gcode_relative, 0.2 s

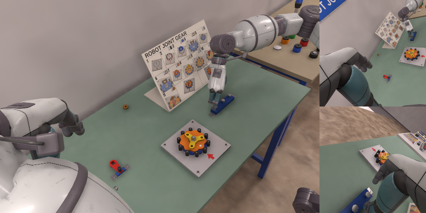R 651 -110 64, 0 1 -100, -17 99 1, 33, tips 22 22 153, 22 98 155, 8 54 93. L 670 559 480, 0 1 -100, -61 79 0, 119, tips 21 14 152, 30 -130 154, 6 -130 154. Base. Camera 380 644 820, 45 -56 -70, -83 -55 -9

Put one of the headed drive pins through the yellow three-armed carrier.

T1 G91 G1 X-0.7 Y-0.9 Z-0.5 A0.0 B0.0 C0.0 S22.0
T1 M100 (thumb) 0.0 4.8 0.0
T1 M100 (index) 1.0 -6.3 0.0
